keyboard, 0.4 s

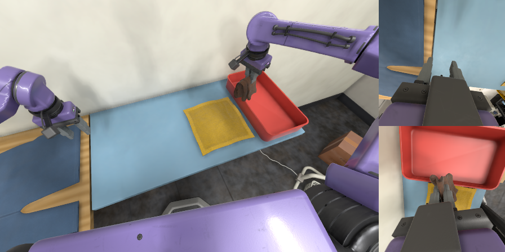R 248 420 490, 21 97 15, 61 -2 -79, 13. L -383 458 260, 0 100 0, 95 0 32, 45. Base. Head -10 58. Camera 1380, 0 85 53, 100 0 0

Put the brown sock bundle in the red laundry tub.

R> d70 f12 w31 e12 x3
